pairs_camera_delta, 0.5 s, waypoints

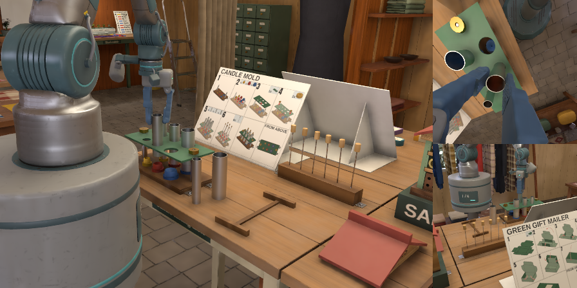R -189 -71 1231, -3 95 32, -100 -4 1, 31. Base. Camera 522, 3 -94 -33

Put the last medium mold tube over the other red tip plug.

position x=-1 y=+32 z=+11 rotation rx=+0.3 ry=+0.6 rz=-0.2 grip=-31 | base forward=+0 left=+0 turn_left=+0.0
